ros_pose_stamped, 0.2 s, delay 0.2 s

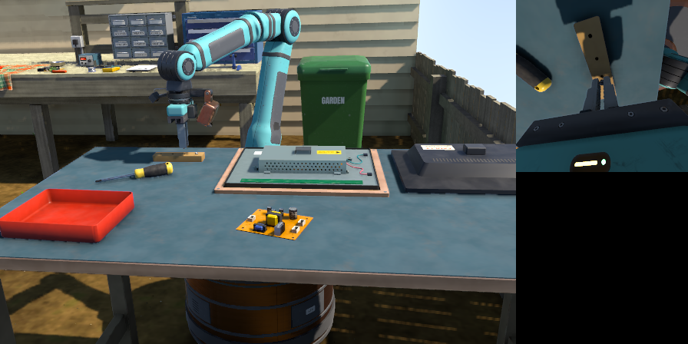R 358 -157 902, 0 0 -100, -100 2 0, 8. Base. Camera 1706 240 1296, -93 -12 -33, -12 99 -4
pose: {position: {x: 0.3579, y: -0.1573, z: 0.9022}, orientation: {x: 0.700, y: -0.714, z: -0.001, w: 0.000}}
gripper: {position: 0.0076}
base: {forward: 0.0000, left: 0.0000, turn_left: 0.000}

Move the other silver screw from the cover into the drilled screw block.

pose: {position: {x: 0.3577, y: -0.1573, z: 0.8885}, orientation: {x: 0.700, y: -0.714, z: -0.001, w: 0.000}}
gripper: {position: 0.0000}
base: {forward: -0.0002, left: 0.0000, turn_left: 0.000}
